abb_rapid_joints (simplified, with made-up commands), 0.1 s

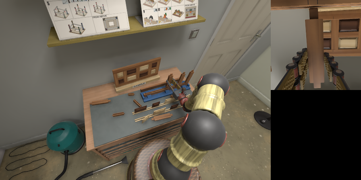R joints 54 22 63 81 128 81 11, 577 -380 180, 100 -4 -1, 4 100 0, 35. Torso joints 260. Camera 46 159 945, 57 -22 -79, -36 -93 0
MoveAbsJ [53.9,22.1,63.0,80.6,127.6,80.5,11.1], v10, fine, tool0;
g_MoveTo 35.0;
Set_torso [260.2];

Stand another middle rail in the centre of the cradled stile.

MoveAbsJ [53.8,23.2,63.2,79.8,128.0,80.9,10.8], v50, fine, tool0;
g_MoveTo 0.0;
